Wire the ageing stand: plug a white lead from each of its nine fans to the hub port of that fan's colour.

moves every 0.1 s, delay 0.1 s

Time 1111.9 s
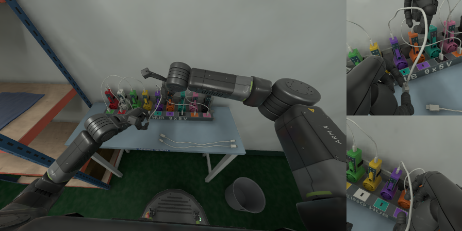C549 R487590357471596501500499600013t518527607i518566608m506543574r490540566l479539560e576549310 L471607334545588515497518402004t518466606i519440608m507455562r490458556l478459551e392607260

R544499476499495502500e549502480 L556508500499500497500
R550503481500496502500e553503474 L554508505499500496500
R554504483502497502500e554505468 L550508509499500496500
R556505484504499503500e555507461 L540509514499500496500
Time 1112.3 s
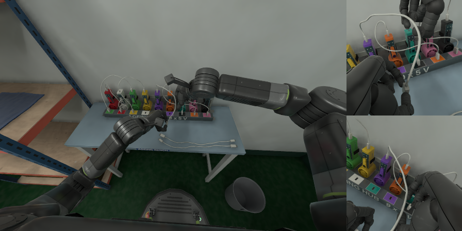C549 R504590348468595500494498600013t518527607i518566608m506543574r490540566l479539560e595550302 L493611335549586513497516401004t518466606i519440608m507455562r490458556l478459551e411616267

R555504485506500503500 L528509517499500496500
R554505485508503502500 L511511522498500496500t501490494i501509495
R552505485510506502500 L497511527498500496500t501488493i501511494
R552504485511507502500 L483512533499500496500t501490494i501509495r500499499l500499499
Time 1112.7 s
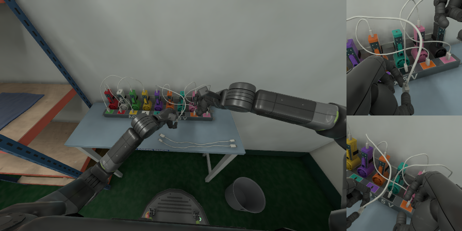C549 R526592343465593510496488599013t518527607i518566608m506543574r490540566l479539560e615554285 L502615343554584510498514401004t518466606i519440608m507455562r490458556l478459551e421619272

R549504485511507502500 L477512537499500495500t501491496i501508497
R533502490508505501500 L476511538499500495500t501490495i502508496
L481510538499500496500t501491496
L488510536499500497500t501490495
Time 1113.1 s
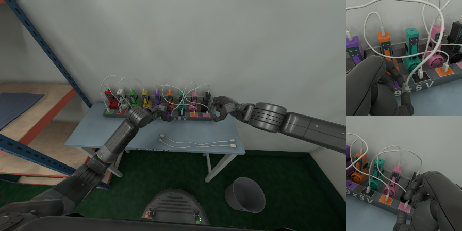C549 R543593339464590525505475597013t518527607i518566608m506543574r490540566l479539560e628557265 L495620358559581509498512401004t518466606i519440608m507455562r490457555l478458550e417616275

R498500501 L495509534499500497500
L499509526t501489494i501510495
L501509518500499499500t501491495i501509496
L500506509t501488495i502512494
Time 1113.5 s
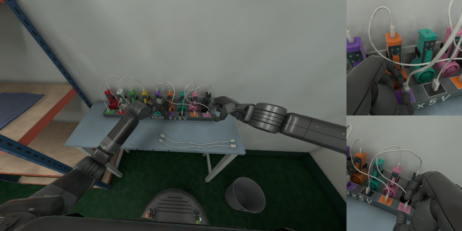C549 R543594339464590524505476597013t518527607i518566608m506543574r490540566l479539560e629557264 L493624370561579507498511401004t518466606i519440608m507455562r490457555l478458550e418613280

Lt500491496i501509495
hold
Li500509495
hold
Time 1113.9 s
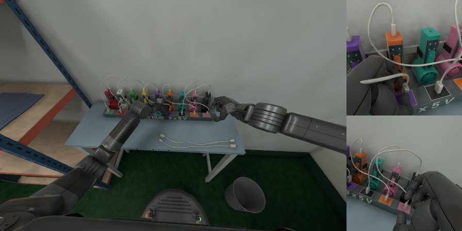C549 R543594339464590524505476597013t518527607i518566608m506543574r490540566l479539560e629557265 L493625372561579508499511401004t517466607i518440608m507455562r490457555l478458550e420612281

hold
hold
R498499500 L498499499
hold
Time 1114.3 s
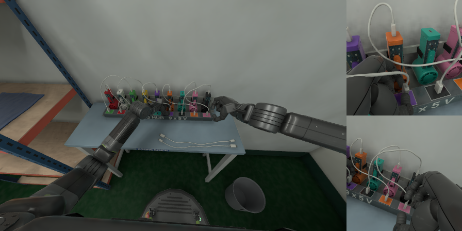C549 R543594339464590524505476597013t518527607i518566608m506543574r490540566l479539560e629557265 L493625372561579508499511401004t517466607i519440608m507455562r490457555l478458550e420612281

L498499499
hold
hold
L499504500501501500500
L498508500502502500500
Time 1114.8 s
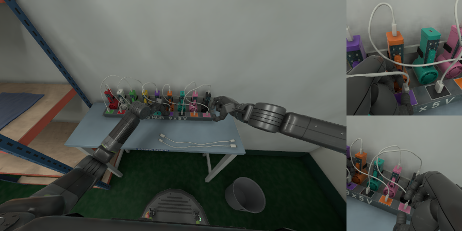C549 R543594339464590524505476597013t518527607i518566608m506543574r490540566l479539560e628557265 L493625372561579508499511401004t517466607i519440608m507455562r490457555l478458550e419612281

L498509500502501501500
L499506499
hold
L501501498
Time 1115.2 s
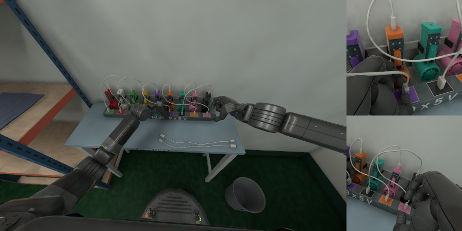C549 R543594339464590524505476597013t518527607i518566608m506543574r490540566l479539560e628557265 L493629372561579509498513401004t517466606i519440608m507455562r490457555l478458550e419613280

L500500497
L500501497
L499503498t502489494i502511494
L498505499t502487493i502513493
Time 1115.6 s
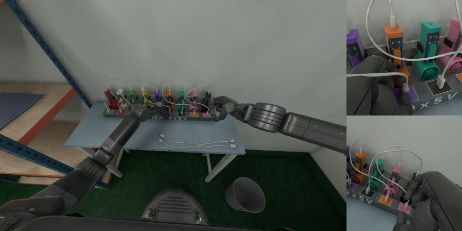C549 R543594339464590524505476597013t518527607i518566608m506543574r490540566l479539560e628557265 L493629372561579509498513401004t517466606i519440608m507455562r490457555l478458550e419613280

L498507500t502485492i502514492
L498509499t502484491i503516491
Lt502482490i504518489
Lt501481490
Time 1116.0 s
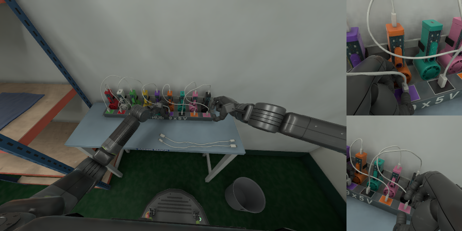C549 R543594339464590524505476597013t518527607i518566608m506543574r490540566l479539560e628557265 L492630372561579509498514401004t519466606i518440608m507455562r490457555l478458550e419614280

L500506499499500500500
hold
hold
L501505499
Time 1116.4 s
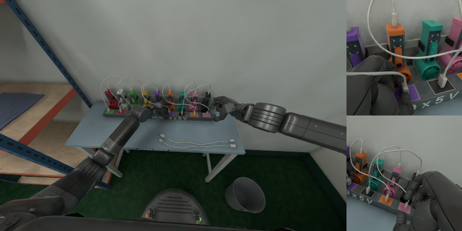C549 R543594339464590524505476597013t518527607i518566608m506543574r490540566l479539560e628557266 L492630372562578509498514401004t518466606i518440608m507455562r490457555l478458550e419614280

L502504500
L502505500
L502507500
L502509499
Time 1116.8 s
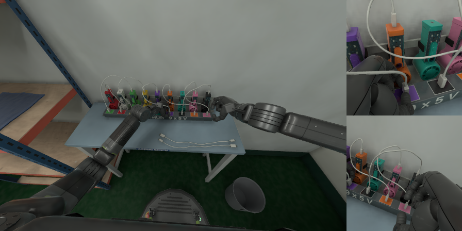C549 R543594339464590524505476597013t518527607i518566608m506543574r490540566l479539560e629557266 L493630372561578509498513401004t518466606i518440608m507455562r490457555l478458550e419614280

L501509499
hold
hold
hold
hold
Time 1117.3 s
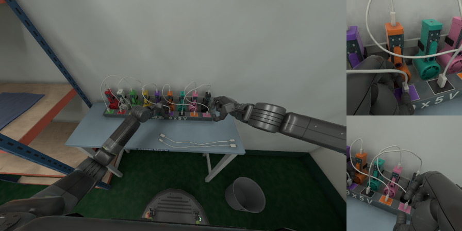C549 R543594339464590525505476597013t518527607i518566608m506543574r490540566l479539560e628557266 L493631373562578510498514401004t518466606i518440608m507455562r490457555l478458550e420614280

hold
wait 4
L500502499t500485492i503515491
L499497499t500494497i501506497
L500492499497501504500t500501500i499500500
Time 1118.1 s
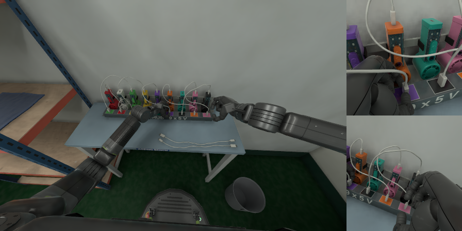C549 R543594339464590524505476597013t518527607i518566608m506543574r490540566l479539560e628557266 L493631372561578509498514401004t518466606i518440608m507455562r490457555l478458550e419614280

L501487499495501509500t501502500i499499500
L502483499494501512500t501503501i500498500
L502483499494501512500t501503501i500498499
L501490499i500498500
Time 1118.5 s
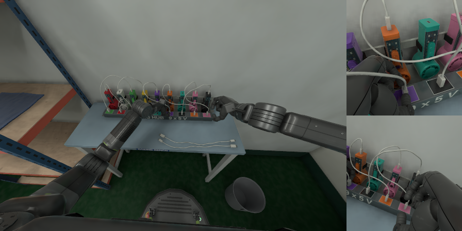C549 R543594339464590524505476597013t518527607i518566608m506543574r490540566l479539560e628557265 L493627372553585504496507400007t518468607i518439608m507455562r490457555l478458550e421611284

Lt500500499i499497500
hold
L498499500500500500500t499496499i500502500m500502512r500503511l501503509
Lt499495500i501504500
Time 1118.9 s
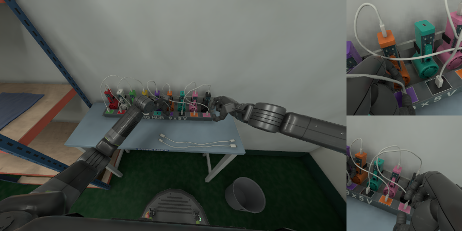C549 R543594339464590524505476597013t518527607i518566608m506543574r490540566l479539560e628557265 L493625371548588501495504400009t518470607i518438608m507455562r490457555l478458550e422608288

Lr500502509
L499499499t500497500
Lt500498500i500502500
Lt500499498i500503498m500500499r500500499
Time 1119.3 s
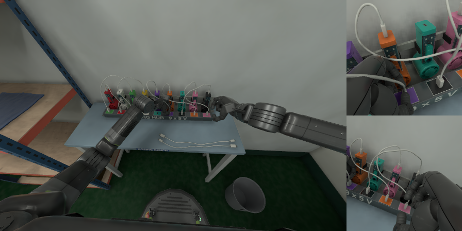C549 R543594339464590524505476597013t518527607i518566608m506543574r490540566l479539560e628557265 L493625371547588501495504400001t518465607i519442608m507457574r490460566l479461559e422608287

Lt500501500i500501500m499500500r500500501
Lt500500499i500502499r499500500
Lt501496498i501505498m500500498r500500498l500500498
L499501500t500499500i500501500m500500501r500500499l500500501
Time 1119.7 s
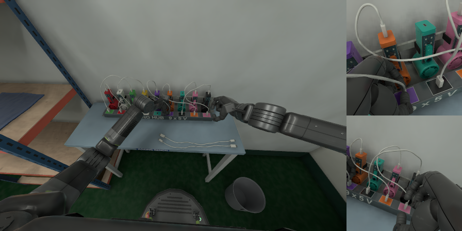C549 R543594339464590524505476597013t518527607i518566608m506543574r490540566l479539560e628557265 L493625371547588501495504400000t518464606i519444607m506457574r490460566l479461559e421608287

L499504501t500500501i500498501m500500501r500500501l500500501
L500506501i499496502r500500501
L500507500r500500501
L499510500t499502502
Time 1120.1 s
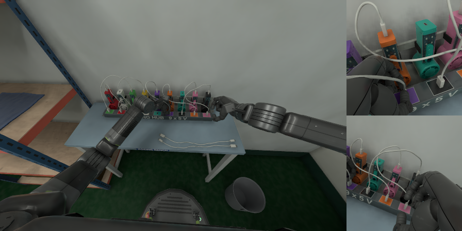C549 R543594339464590524505476597013t518527607i518566608m506543574r490540566l479539560e628557265 L493626372548588501495504400000t518462605i519444607m506457574r490460566l478461560e422609288

L499512499499500501500
L499513499t498503504i499498502
hold
hold
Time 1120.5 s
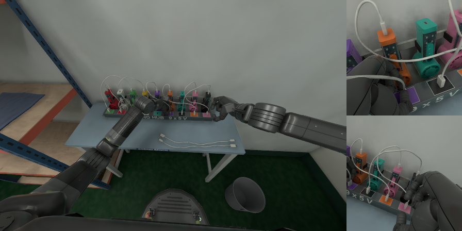C549 R543594339464590525505475597013t518527607i518566608m506543574r490540566l479539560e628557266 L493627373548588502495505400000t519462604i519443607m506457574r490460566l479461560e422609288

Lt498508504i499493502
L500504499t497511504i498491502
L499498499499500501500t497510505
L497494499504499504500t497512505i498490503
L494492500509498507500t500503500i498491502
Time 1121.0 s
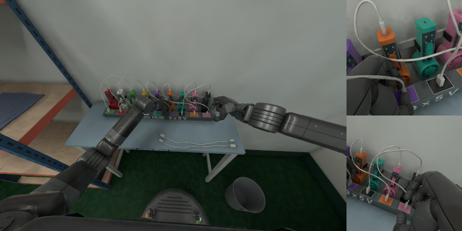C549 R543594339464590524505476597013t518527607i518566608m506543574r490540566l479539560e628557266 L493627372547588501495504400006t517469608i518440607m506457574r490460566l479461560e422609288

L492491500511498509500t501498498
L491492499511499510500t502496497
L492493499511499510500
L493494498511499510500i501504499e494500497
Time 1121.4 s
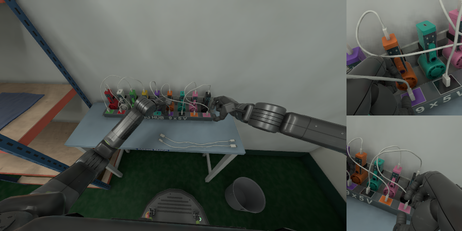C549 R543594339464590524505476597013t518527607i518566608m506543574r490540566l479539560e628557265 L490624372536592514496516401012t517471607i517431609m506457574r490460566l479461560e420609286

L495495498507499507500t500499500i501506499
hold
hold
hold
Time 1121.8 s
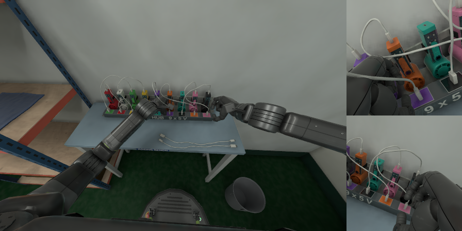C549 R543594339464590524505476597013t518527607i518566608m506543574r490540566l479539560e628557265 L488623372527593523495525403008t517469606i518436608m506457574r490460566l479461560e419609285

R511512494499496493500t500501500 L497493480t500504500i500497500
R524524489497493486500i500499500e507494484 L495488460
R531531485496492481500e509495481 L494487452501502501500t500503500
R530529485497492481500e508495483 L494489458501504503500t500498500i500502500
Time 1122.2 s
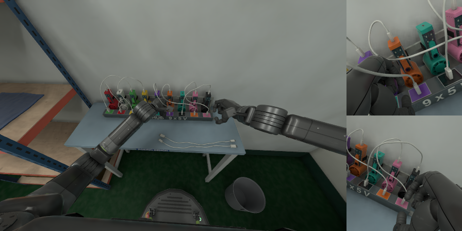C549 R548599337471593521498478597012t518528607i518566608m506543574r490540566l479539560e630556262 L487621364527593523495526403011t517472606i518434608m506457574r490460566l479461560e416611281

R530532486497491481500 L495494467500507505500t500498500i500503499l500500499
R531532487497491481500 L496498475500510507500t501494498i501507497m500500498r500500498l500500498
R530532487496492481500 L496502481500513509500t500500499i500502499m500499500r500500499l501500500
R530531486496492481500 L496504485501515510500t500496498i500504498m500500498r500500498l501500499
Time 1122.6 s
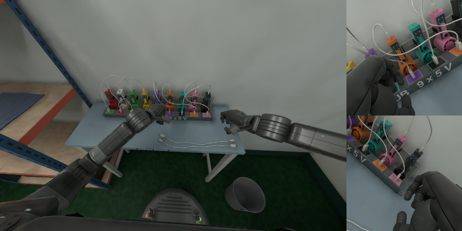C549 R561612332495599515481484597012t518528607i518566608m506543574r490540566l479539560e632555256 L485618351523595522485526405009t518470606i518437607m506457574r490460566l478461559e409611277

R529531486497492482500 L496505488501516511500t499501501i499498501m500500501r500500501l500500501
R529531487497492484500 L496505490501516512500t500501501
R529531487498494486500 L496505490501517512500l500500501
R526528488498496489500 L497505490501517511500i500499501
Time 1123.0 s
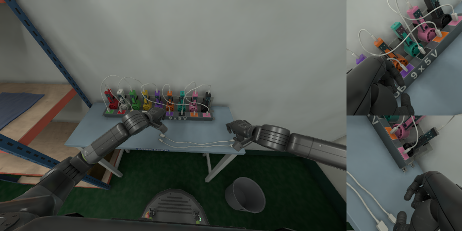C549 R574625326518598511468495595012t518528607i518566608m506543574r490540566l479539560e634556251 L483620346512597520461523411007t517469606i518437607m506457574r490460565l478461559e403606278

R517517492499498494500 L497506491501516511500
R506506497 L496506491501516511500
L496506490501516511500
L496506490501516511500
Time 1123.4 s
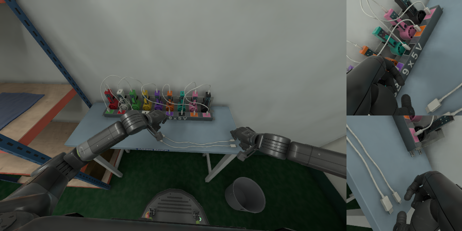C549 R582633323527596511464500593012t518528607i518566608m506543574r490540566l479539560e634557248 L482623342501598520438516423009t518470606i518436608m506457574r490460566l479461560e398602280

L497507490501516511500
L496511488501515511500
L495519485501514510500
L495524483501512509500
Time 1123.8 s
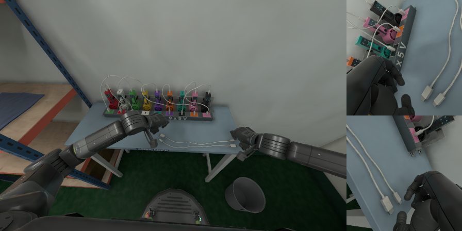C549 R582633323527596510464500593012t518528607i518566608m506543574r490540566l479539560e634557248 L480626338490597522421506439009t518470606i518436608m506457574r490460566l479461560e396598281

L496518487501508506500
hold
hold
hold
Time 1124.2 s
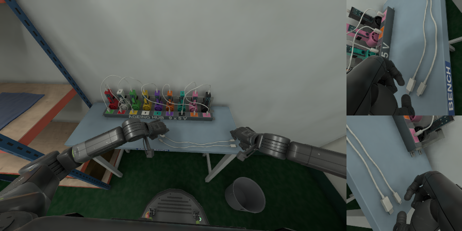C549 R582633323527596511464500593012t518528607i518566608m506543574r490540566l479539560e634557248 L479633333485595526414500449009t518470606i518436608m506457574r490460566l479461560e394598279

hold
hold
L499500501
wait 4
Re500505497
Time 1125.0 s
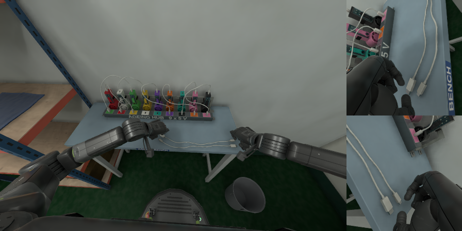C549 R582633323527596510464500593012t518528607i518566608m506543574r490540566l479539560e634557248 L479633333485596525414500449009t518470606i518436608m506457574r490460566l479461560e394598279

Re500509495
Re500510494 Le499497502
Re500510494
Re499511494
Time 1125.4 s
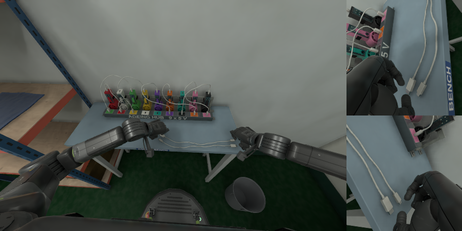C549 R582632323527596510464500593012t518528607i518566608m506543574r490540566l479539560e634559246 L479633333485596525414500449009t518470606i518436608m506457574r490460566l479461560e394598279

Re499511494
Re499511494
Re499511494
Re498514493
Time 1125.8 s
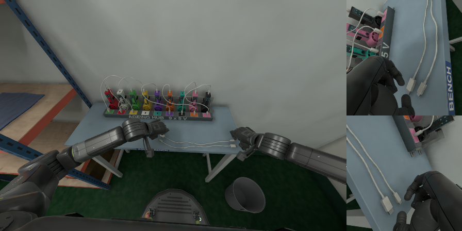C549 R582633323527596510464500593012t518528607i518566608m506543574r490540566l479539560e634564244 L479633333485596525414500449009t518470606i518436608m506457574r490460566l479461560e394597280

Re498513493
Re497514493
Re497515493
Re496517492
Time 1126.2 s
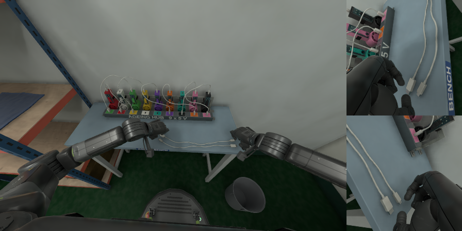C549 R582633323527596511464500593012t518528607i518566608m506543574r490540566l479539560e633569241 L479633333485596525414500449009t518470606i518436608m506457574r490460566l479461560e394597280

Re495520491
Re493522490
Re492524490
Re490526490
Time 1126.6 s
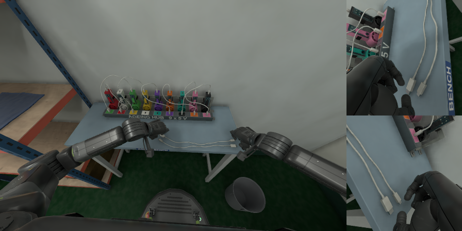C549 R582633323526596511464500593012t518528607i518566608m506543574r490540566l479539560e631577238 L479633333485596525414500449009t518470606i518436608m506457574r490460566l479461560e394597280

Re488527490
Re490520492
hold
hold
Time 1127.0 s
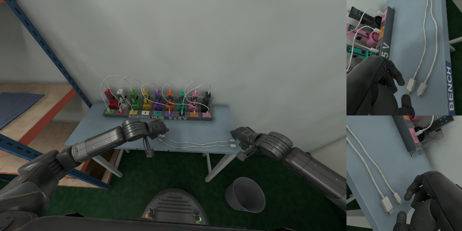C549 R582633323526596511464500593011t518528607i518566608m506543574r490540566l479539560e627586234 L479633333485596525414500449009t518470606i518436608m506457574r490460566l479461560e394597280

hold
R499501500 L500501499
R494510498 L502510495
R490520497500499499500 L505519491
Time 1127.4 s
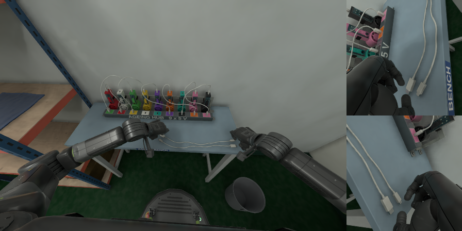C549 R582633323527596511464500593011t518528607i518566608m506543574r490540566l479539560e627587234 L479633333485596525414500449009t518470606i518436608m506457574r490460566l479461560e394597280

R491522497 L504522492
R495517499 L502517496500499499500
R498510499 L500510499
R499504500 L499504500
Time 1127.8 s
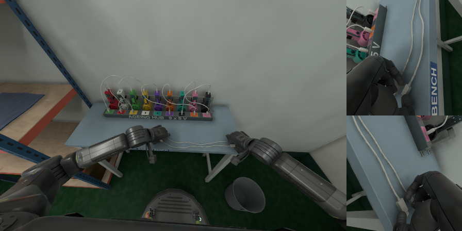C549 R579641322527596511463500593011t518528607i518565608m506543574r490540566l479539560e624592233 L480641331485596525415500448009t518470606i518436608m506457574r490460566l479461560e395601277

hold
Ri499500501
Rt500502500i500498501 Lt500498500i500503500
Rt500505500i500496501 Lt500495500i500505500
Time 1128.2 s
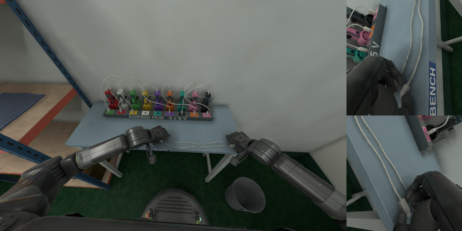C549 R579642322527596511463500593011t518528607i518565607m506543574r490540566l479539560e623593233 L480641331486596525415501448009t518470606i518436608m506457574r490460566l479461560e395601276

Ri501495501
Ri501495500 Li501505500
Rt500499500i500499500 Li501505500
Rt501505497i501493497m500500499r500500499l500500498 Lt500497497i501506497m500500499r500500499l500500499
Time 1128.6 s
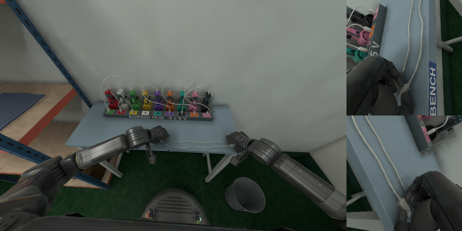C549 R579641322527596511463499593006t517532607i518562608m506543574r490540566l479539560e623593233 L480641331486596525415501448003t517466606i518440608m506457574r490460566l479461560e395601276

Rt501513493i502487493m500500497r500500497l500500497 Lt501489493i502512493m500500497r500500497l500500497
Rt502518490i503482490l501500497 Lt502482489i503517489l501500497
Rt502518490m500500497r500500497l501501497 L500499500i503516491m500500497r500500497
R500496500m500500497r500500497 L500494501m500500497r500500497l501499498
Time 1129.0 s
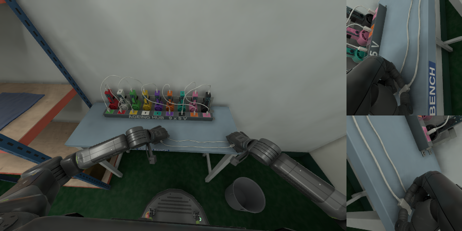C549 R579641322527596511463500593003t517533606i519560607m506543572r490540563l479539557e623593233 L480642330485596525415501448001t517465606i519442607m506457571r490460563l479461557e395601276

R499492501i502483490m500500497l500500498 L500488502499498500500i503516490m500500497l501500498
R497486503499500501500m500500497r500500497l500500498 L497482504499495499500m500500497r500500497l500500498
R495482505t502514492i501486492m500500497r500500497l500500498 L494480505498491498500m500500497r500500497l500500498
R490480507499501502500t502509495i501490495m500500497l500501498 L490482507498488498500
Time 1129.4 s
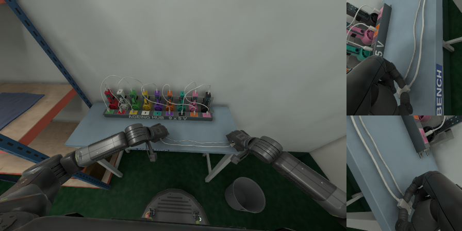C549 R578638323526596510463500593003t517533607i519560608m506543568r491540560l479540554e624592234 L480637331485596523417501444000t517465606i518443607m506457568r490460560l479460555e395601277

R485482511499501503500t501508495i501491496m500500497r500501497l500501498 L487486509497485498500m500500497r500499497l500499498
R478489517498501505500m500500497l500501498 L485493511497483497500
R473495521498501505500 L484497512497482497500
R479499516m500501498r499501499l500501499 L488500508498488498500m500499498r500499499l500499499
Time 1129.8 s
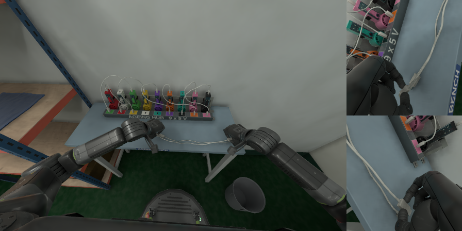C549 R572633328522597508465500594003t517533607i518559608m506544564r491541557l479541552e621595241 L475632335484597516431501427000t517465606i518443607m506457565r490459557l479459552e395600278

R491499507
R498499501500500501500 L499499500
R500499499m500501500r500502499 L501499499500500500500m500499499r499499499l500499499
hold
